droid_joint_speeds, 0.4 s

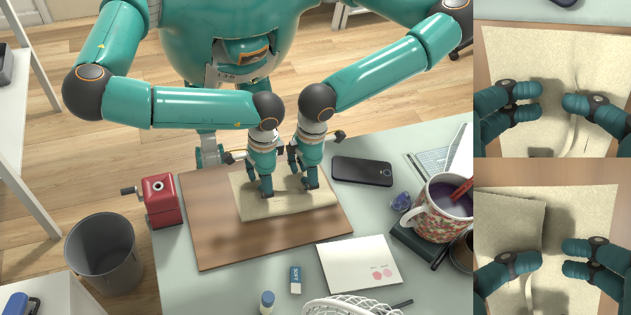R joints 119 50 -87 109 91 -78 -96, 463 -46 25, 1 0 -100, -100 -3 -1, 16, tips 0 -17 129, 12 16 131, -12 16 131. L joints 125 51 -94 109 -86 73 84, 467 54 25, 1 0 -100, 100 1 1, 16, tips 0 17 130, 12 -16 131, -12 -16 130. Torso joints 333. Base. Camera 931 -219 767, -59 15 -79, 25 97 0

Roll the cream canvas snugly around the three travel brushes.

[0.03, 0.02, 0.05, 0.30, 0.03, -0.03, 0.29, 0.87, 0.000, 0.000, 0.000, 0.000, 0.000, 0.000, 0.000, 0.000, 0.000, 0.08, 0.11, -0.01, 0.36, 0.02, -0.01, 0.25, 0.87, 0.000, 0.000, 0.000, 0.000, 0.000, 0.000, 0.000, 0.000, 0.000, -0.001, 0.000, 0.000, 0.000]
